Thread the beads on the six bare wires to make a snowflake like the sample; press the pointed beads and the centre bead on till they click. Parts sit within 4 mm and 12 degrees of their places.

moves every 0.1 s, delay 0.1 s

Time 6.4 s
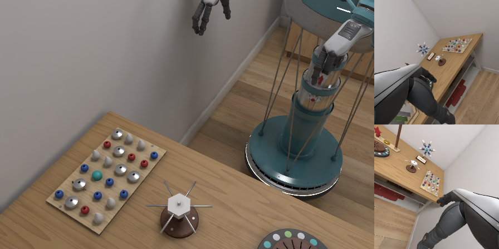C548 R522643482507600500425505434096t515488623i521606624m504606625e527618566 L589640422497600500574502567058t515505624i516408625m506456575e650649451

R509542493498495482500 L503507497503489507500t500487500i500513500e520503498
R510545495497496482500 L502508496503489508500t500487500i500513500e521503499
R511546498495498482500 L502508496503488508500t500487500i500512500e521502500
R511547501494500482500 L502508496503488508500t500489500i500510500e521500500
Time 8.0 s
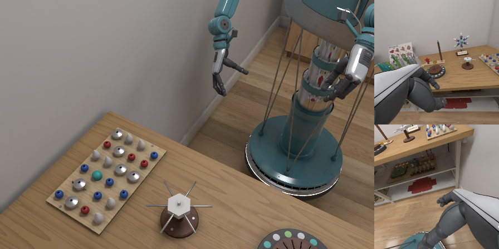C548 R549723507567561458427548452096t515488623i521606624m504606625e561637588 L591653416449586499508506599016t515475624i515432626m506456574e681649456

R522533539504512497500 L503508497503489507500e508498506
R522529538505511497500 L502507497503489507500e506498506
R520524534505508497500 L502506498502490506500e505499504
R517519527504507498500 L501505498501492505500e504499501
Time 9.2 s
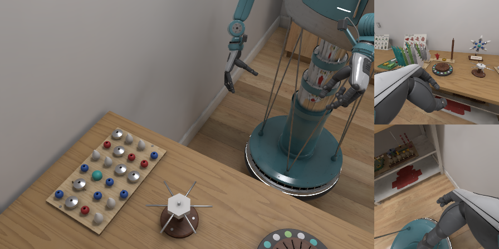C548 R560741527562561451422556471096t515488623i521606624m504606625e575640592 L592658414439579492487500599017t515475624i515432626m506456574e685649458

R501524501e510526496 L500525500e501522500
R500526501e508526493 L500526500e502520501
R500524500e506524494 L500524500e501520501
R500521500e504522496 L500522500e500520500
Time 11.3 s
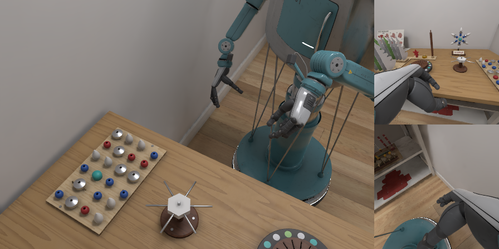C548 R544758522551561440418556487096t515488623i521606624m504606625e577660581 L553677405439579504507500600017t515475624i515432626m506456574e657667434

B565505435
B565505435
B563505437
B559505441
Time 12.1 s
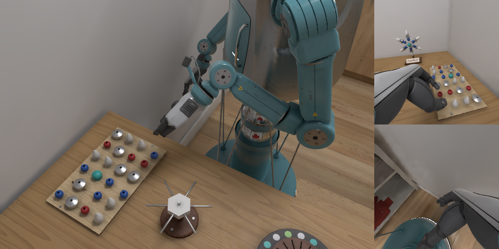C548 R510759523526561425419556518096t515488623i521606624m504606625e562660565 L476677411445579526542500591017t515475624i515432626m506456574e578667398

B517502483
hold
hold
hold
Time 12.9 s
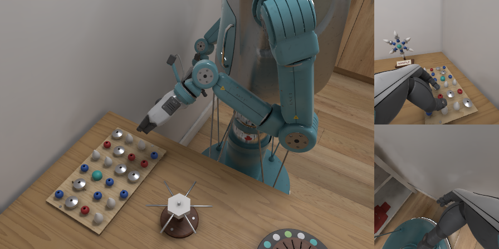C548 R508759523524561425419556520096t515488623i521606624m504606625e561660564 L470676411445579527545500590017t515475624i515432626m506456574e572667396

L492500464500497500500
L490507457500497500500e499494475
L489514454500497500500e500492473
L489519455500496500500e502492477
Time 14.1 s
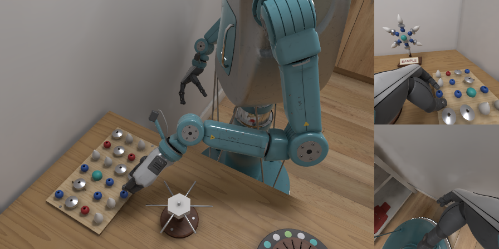C548 R508759523524561425419556520096t515488623i521606624m504606625e560660564 L462694377442579522535500594017t515475624i515432626m506456574e572663383

L498502494
L495505489
L494509488e495498492
L495512490e495499494
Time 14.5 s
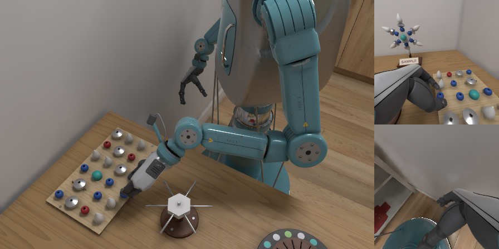C548 R508759523524561425419556520096t515488623i521606624m504606625e560660564 L460696373442579521535500594017t515475624i515432626m506456574e570663381

L496514495e496501499
L497513498
L497511500
L498510500
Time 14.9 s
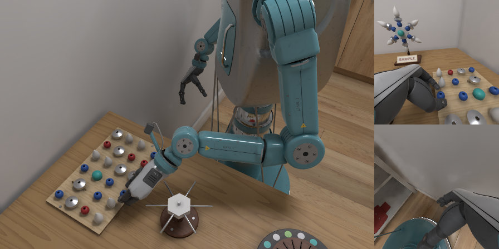C548 R508759523524561425419556520096t515488623i521606624m504606625e561660564 L459702372442579522535500594017t515475624i515432626m506456574e569663382

hold
L500502500
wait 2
Lt500495500i500507500
hold
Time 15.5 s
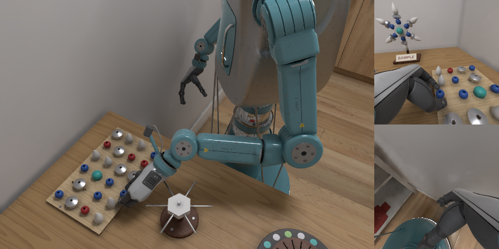C548 R508759523524561425419556520096t515488623i521606624m504606625e561660564 L459703372442579521535500594016t515475624i515432626m506456574e568664382

Lt500495500i500507499
Lt500496500i501507499
Lt500499500i500504499
Lt501494498i501508498m500500498
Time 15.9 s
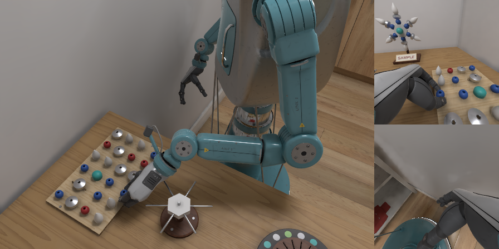C548 R508759523524561425419556520096t515488623i521606624m504606625e561660564 L459703372442579521535500594009t515471625i515438626m506456574e568664382

Lt501489497i502511497m500500497
Lt501487496i502512496
L500499500i502512496m500500497
L500498501m500500497
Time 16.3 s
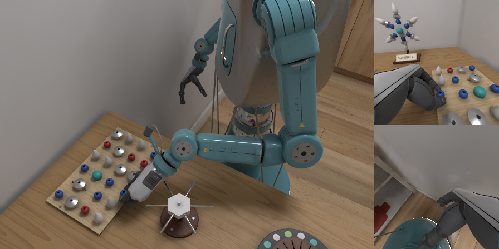C548 R508759523524561425419556520096t515488623i521606624m504606625e560660564 L459703372442579522535500594008t515471624i516440625m506456571e568664382

L500496500m500500497
L500494500m500500497
L500491500
L500488500499500500500t502488497m500500497
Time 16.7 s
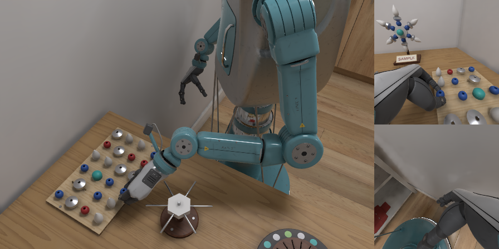C548 R508759523524561425419556520096t515488623i521606624m504606625e560660564 L459701372443579521535500594008t515471624i516440625m506456568e568664382

L501486500495502499500
L503485501491505499500
L506484502488508499500m500500497
L509484503486509499500e510490486
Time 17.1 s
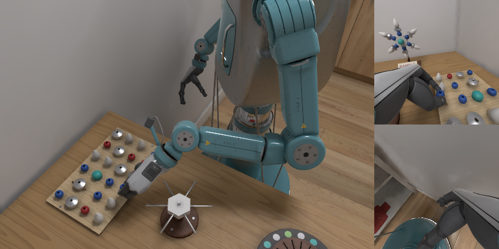C548 R508759523524561425419556520096t515488623i521606624m504606625e560660564 L460694372445582516541511590008t515471624i516440625m506456566e570662379

L512484504484510498500
L514485504483510498500
L516487504484510498500
L517489504484510499500
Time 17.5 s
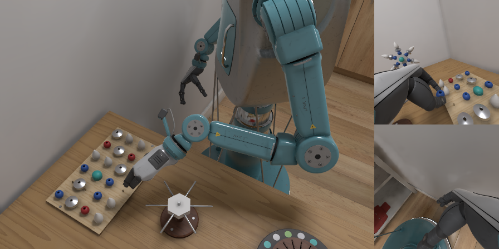C548 R508759523524561425419556520096t515488623i521606624m504606625e560660564 L466688373448585503554530578008t515471624i516440625m507456564e576657374

L518490505484510499500
L519491505484510498500
L519492504484510498500
L519493504483510498500e518483492
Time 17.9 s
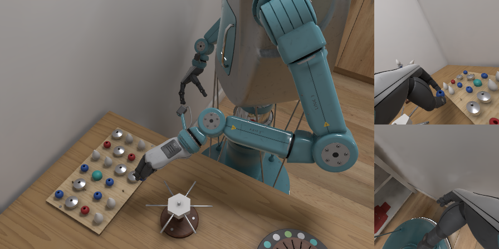C548 R508759523524561425419556520096t515488623i521606624m504606625e560660564 L474684375449586490566546560008t515471624i516440625m507456564e585651371

L520495504484509499500e518483493
L520496505484509499500
L520497504484510498500
L520497504484510498500
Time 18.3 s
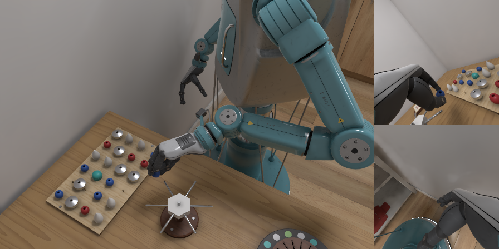C548 R508759523524561425419556520096t515488623i521606624m504606625e561660564 L483682376449583477574556537008t515471624i516440625m507456564e593643368

L521499504484510498500
L521500504483509498500e517481498
L521501504483509499500
L521502504484510499500
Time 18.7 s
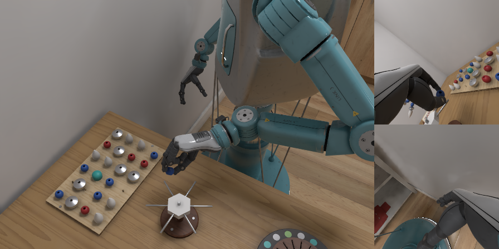C548 R508759523524561425419556520096t515488623i521606624m504606625e560660564 L492681377446576464579561511008t515471624i516440625m507456564e600635368

L521503503484510498500
L520504503484510498500
L520506503484510498500
L520508502484509499500e504485493
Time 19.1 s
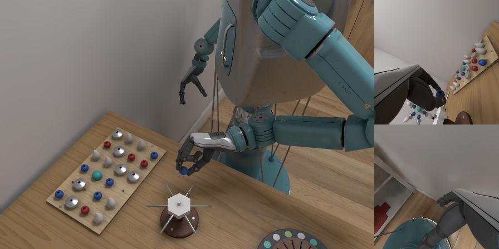C548 R508759523524561425419556520096t515488623i521606624m504606625e560660564 L501682378442568455580558485008t515471624i516440625m507456564e605627367

L519510501484509499500
L517512501484509498500
L514513500485509498500
L508512498488507499500
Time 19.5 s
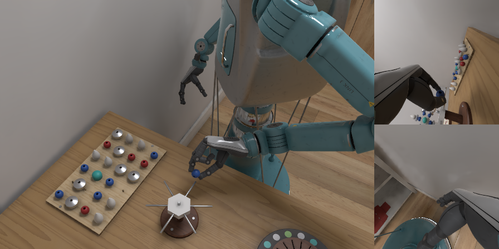C548 R508759523524561425419556520096t515488623i521606624m504606625e561660564 L508687378436558449577551461008t515471624i516440625m507456564e605623364

L503510498492505499500
hold
hold
hold
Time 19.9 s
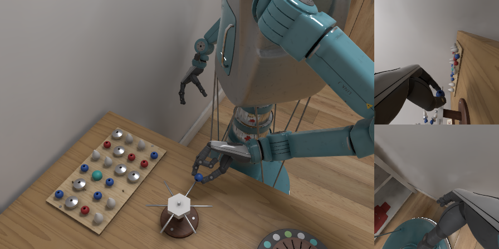C548 R508759523524561425419556520096t515488623i521606624m504606625e561660564 L509689378434555448575547454008t515471624i516440625m507456564e603624363

L499500499500500500500
L498501498
L498501497
L498500497
L497500496
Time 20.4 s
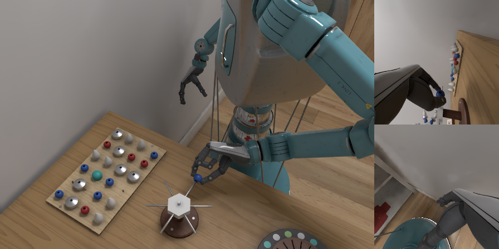C548 R508759523524561425419556520096t515488623i521606624m504606625e561660564 L508690377434554448575547454008t515471624i516440625m507456564e603624362

L496500494
L495500492
L494500490
L493499488
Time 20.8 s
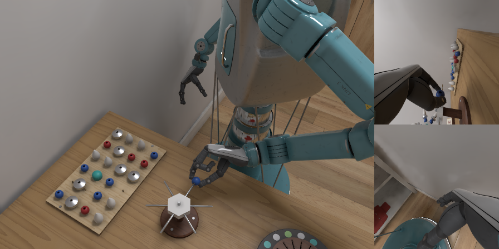C548 R508759523524561425419556520096t515488623i521606624m504606625e561660564 L507690375434555448575547454008t515471624i516440625m507456564e602624361

L492500487
L493500489
L494500490
L496500494
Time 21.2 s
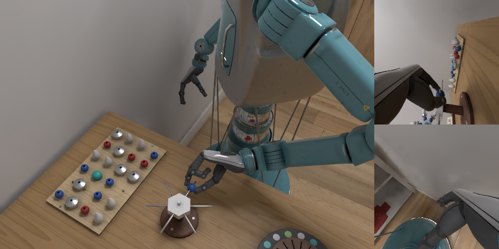C548 R508759523524561425419556520096t515488623i521606624m504606625e561660564 L503689369434555448575547454008t516471624i516440625m507456564e599623358

hold
hold
hold
Lt501494499i501505499
L501499501t500499500i500500501
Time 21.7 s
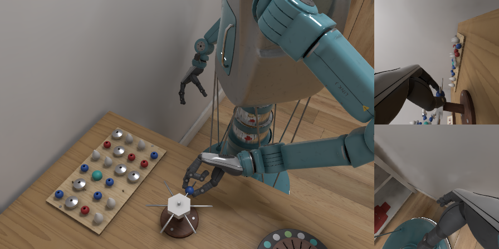C548 R508759523524561425419556520096t515488623i521606624m504606625e561660564 L503690368434555448575547454008t515471624i516440625m507456564e599623358

Lt500501500i500499500
L501499501t500501500i500499500
L501499501t500502500i500498499
L502498502t500502500i499497500
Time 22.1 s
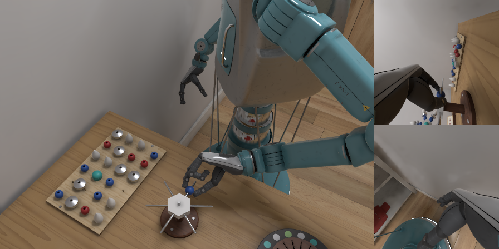C548 R508759523524561425419556520096t515488623i521606624m504606625e561660564 L503689368434555448575547454011t515473625i516438626m507456563e599623358

L504495504t500505500i499493500m500500503
L505491506502499500500t500504500m500501504
L499486507507496499500t500501500m500502505
L489483508511494498500m500500506
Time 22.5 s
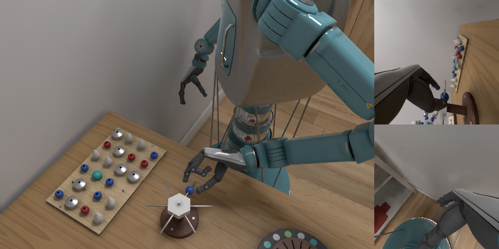C548 R508759523524561425419556520096t515488623i521606624m504606625e561660564 L504685371436557449577548458018t515477624i515432626m507457567e601621359

L479484510514493498500m500500505
L472488511517492498500m500499504e494520506
L468492512518491498500e484526500
L467496512518492498500m500500502e476528496
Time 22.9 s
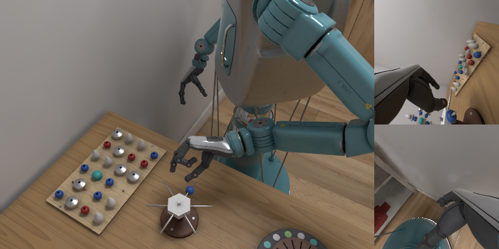C548 R508759523524561425419556520096t515488623i521606624m504606625e560660564 L493680376444570456582553480017t515476624i515431626m507457572e599628361

L468499511517492497500e471528495
L468501510517492497500e468527496
L468502510518491497500e467527499
L467502510518491497500e466528502
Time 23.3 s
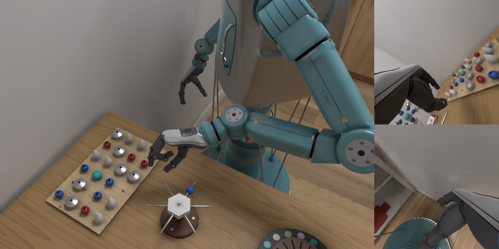C548 R508759523524561425419556520096t515488623i521606624m504606625e560660564 L480681381452582469585552504017t515476624i515431626m507457573e586640360

L467502510518492498500e466527505
L468503509518492498500
L468503508517491497500
L467503509517491497500
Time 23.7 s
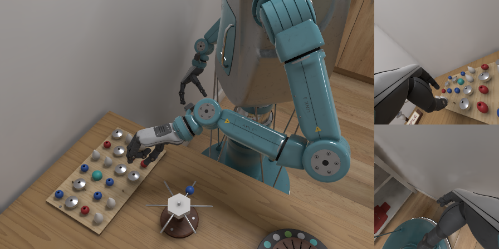C548 R508759523524561425419556520096t515488623i521606624m504606625e561660564 L466682385458590486585544528017t515476624i515431626m507457573e571652363

L467503509517492498500
L468504509518492498500
L468505509518491498500e466514515
L468505509517491498500
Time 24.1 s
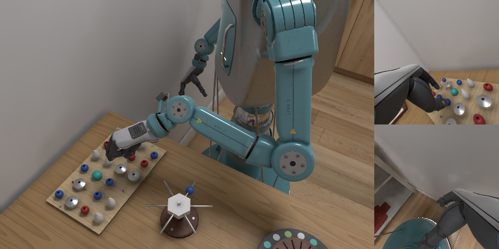C548 R508759523524561425419556520096t515488623i521606624m504606625e561660564 L454684390462593502583532546017t515476624i515431626m507457573e560658369

L468506508517492498500
L469508508517492498500
L470511507517491497500
L472514506516491498500
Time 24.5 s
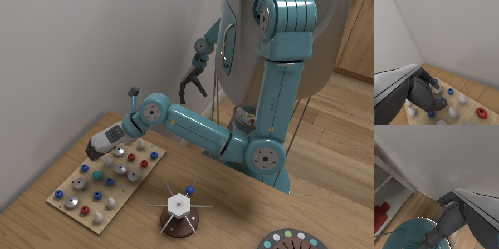C548 R508759523524561425419556520096t515488623i521606624m504606625e560660564 L438688395465591524575513564017t515476624i515431626m507457573e543663379

L480516504514493498500
L488516503511495499500
L494509501506497500500
L498503500
